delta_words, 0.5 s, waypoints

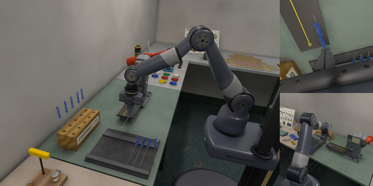R -14 583 889, 0 100 0, 96 0 -28, 1. Base. Camera 660, 3 46 89, 100 -6 0

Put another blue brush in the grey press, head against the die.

R left 2 down 9 away 122 cw 1 close 1 B500500500
